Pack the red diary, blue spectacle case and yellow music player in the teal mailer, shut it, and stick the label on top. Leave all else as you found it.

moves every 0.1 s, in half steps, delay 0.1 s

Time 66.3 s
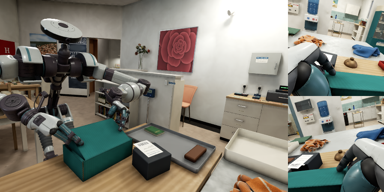C511 R438575389565568534560481422049t521511653i521606655m509555591e274528377 L468576424478568430414520547051t522491653i522395655m509446585e501545581

R503498506491504527500m500500497 L497500497528498496500m500500503
R499500507494502533500m500500497 L494502500534500499500t500498500
R492502509501498534500 L490502505534502508500i499502500
R489504509512496534500t501504500i500494499m500500498 L489504509532504516500t500496500i499505500m500500498
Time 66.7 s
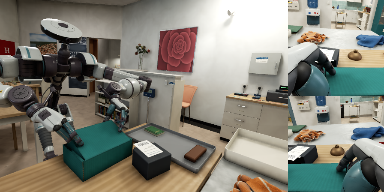C511 R437575390552580529561488422048t520512653i522606655m509555587e279523375 L467577425479580444414512549052t521491653i523392655m509446588e503538574

R489506509521496531500t501505500i500493499m500500497 L490506510528504523500t500494500i499510500m500500497e508462486
R493506504520498525500t501507500i500492500m500500496 L493506507520504525500t501492500i500511500m500500496e505470491
R499506501516498518500t501503500i500498500m500500496 L497508503515502519500t500492500i500510500m500500496e504480493
R500502500510500510500t500495500i499505500m500500509 L500506500510500512500t500504500i499496499m500500507
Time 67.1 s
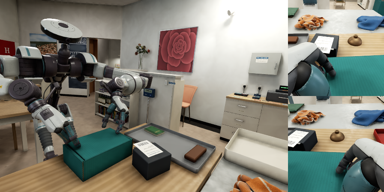C511 R434577392535584541563511423039t522518653i522598655m509555583e284518373 L465578427465584459415490552041t522484653i522400655m509446584e505530571

R500502500506500506500t500492500i500508500m500499509 Li499493499
Ri500506500m500500509 Li499491499
Li499493500m500499503
L500500500i499495500
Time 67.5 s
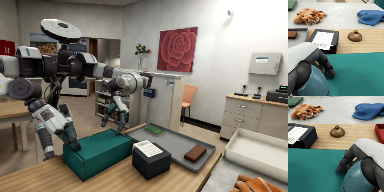C511 R434577392533584543563514424049t522510653i522606655m509554593e285517373 L465578428463584461415487551050t522490653i522393654m509445593e505529570

R501502499 L501502499
R501504499499500499500
Li499498500
R501502499
hold
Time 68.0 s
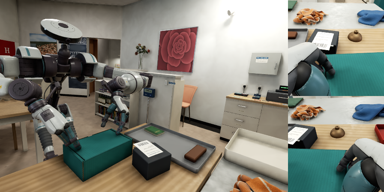C511 R434577391534584542563513423050t522510653i522606655m509554593e285518373 L465578427463584461415487551051t521490653i521393654m509445593e505529570

Li499498500
L501502499500500503500i499499500
hold
hold
R504486498500498500500t500503500i500498500 L507486496498500496500t500497500i500502500
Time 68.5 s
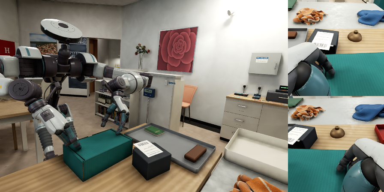C511 R434577391534584542563513423050t522510653i522606655m509554593e285518373 L465578427463584461415486552051t521490653i521393654m509445593e505529570

R507474496497496500500t500507500i500495500 L514472494497500489500t500494500i500506500
R518472490490492499500t500510500i500491500 L525466488495504479500t500490500i501510500
R526480484486488500500t500511500i500490500 L534476485495506470500t500489500i501511500
R535488478483484500500t500510500i500489500 L539484482493506463500t500489500i501511500e501488490
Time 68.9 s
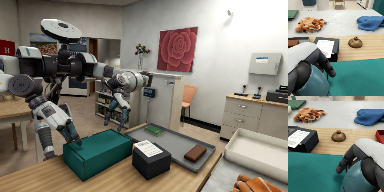C511 R437572389532586539567509426036t521519653i522597655m509554593e288516372 L469573425473587459416499554037t522481653i522402654m509445593e505527569

R536490476482484499500t500510500i501489500 L540486481492506462500t500491500i501511500e500492489
R529494481483486500500t500509500i501489500 L540488481490506461500t500491500i501511500e501494496
R521494487487490499500t500509500i501489500 L541490481492506462500t500491500i501511500
R511496491493494499500t500510500i501489500 L540494481492506462500t500492500i500504500
